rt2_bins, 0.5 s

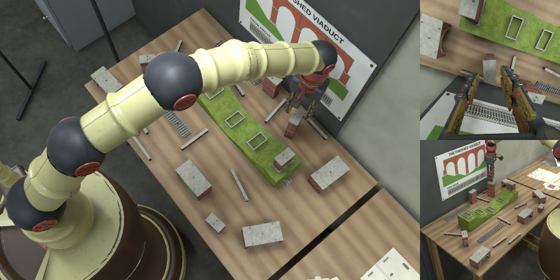R 764 -150 179, 0 0 -100, -34 94 0, 45. Base. Camera 223 -429 1298, 22 31 -93, 78 -63 -3

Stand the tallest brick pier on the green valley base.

0 128 127 99 128 128 126 169 128 128 128
